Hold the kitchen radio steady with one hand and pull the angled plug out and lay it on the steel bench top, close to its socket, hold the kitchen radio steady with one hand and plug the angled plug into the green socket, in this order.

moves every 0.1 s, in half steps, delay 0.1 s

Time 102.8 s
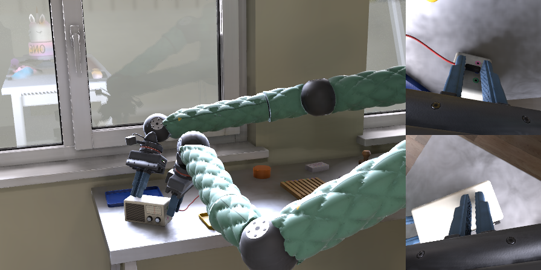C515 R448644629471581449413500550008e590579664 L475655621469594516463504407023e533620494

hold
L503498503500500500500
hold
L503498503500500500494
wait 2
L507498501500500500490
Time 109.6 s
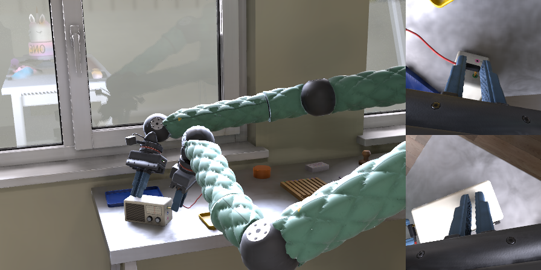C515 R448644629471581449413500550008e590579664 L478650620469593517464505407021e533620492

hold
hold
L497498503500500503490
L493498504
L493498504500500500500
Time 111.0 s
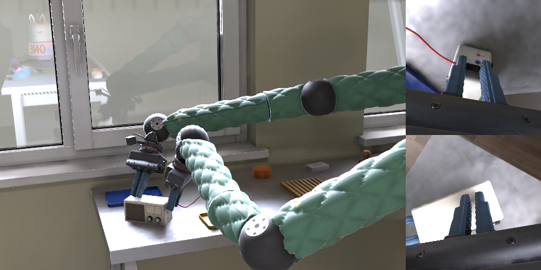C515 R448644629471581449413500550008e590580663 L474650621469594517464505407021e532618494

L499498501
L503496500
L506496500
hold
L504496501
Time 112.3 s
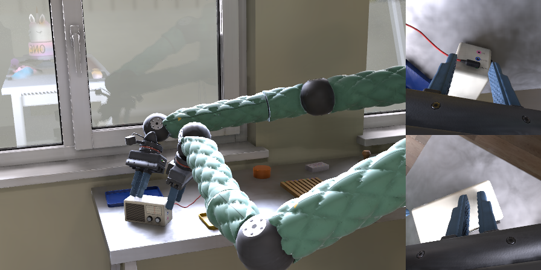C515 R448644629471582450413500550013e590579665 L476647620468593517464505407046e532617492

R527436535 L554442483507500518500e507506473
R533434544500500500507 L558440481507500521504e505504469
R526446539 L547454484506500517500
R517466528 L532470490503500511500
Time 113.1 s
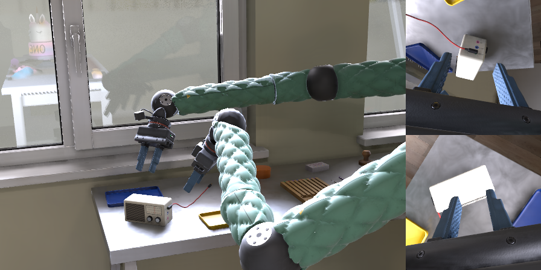C515 R454628639472582450413501550036e597571679 L489632615452584524464505407060e532617481

hold
hold
hold
L504498501
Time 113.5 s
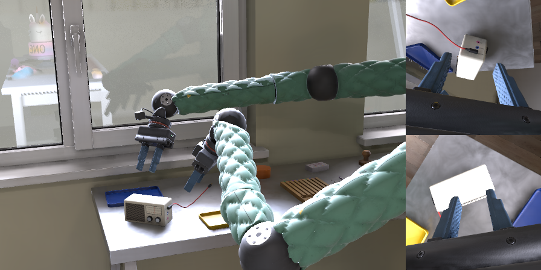C515 R455628639472582450413501550036e597571679 L490632615452584524464505407060e532617481

hold
hold
hold
hold
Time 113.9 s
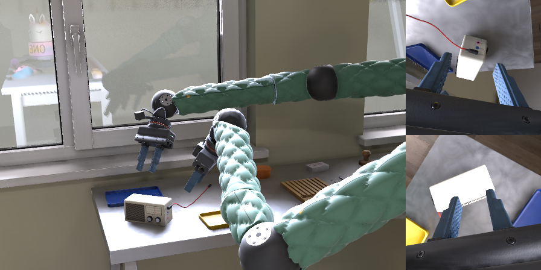C515 R455628639472582450413501550036e597571679 L490632615452584523464505407060e532617481

hold
hold
hold
hold
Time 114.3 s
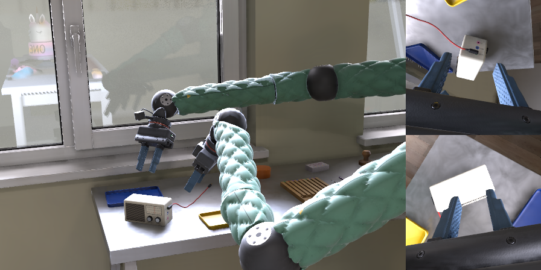C515 R455628639472582450413501550036e597571679 L490632615452584523464505407060e532617481

hold
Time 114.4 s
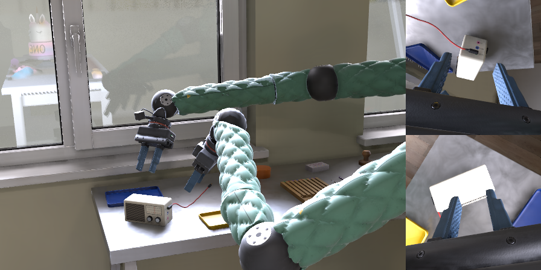C515 R455628639472582450413501550036e597571679 L490632615452584523464505407060e532617481

L503496500
hold
hold
hold
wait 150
done
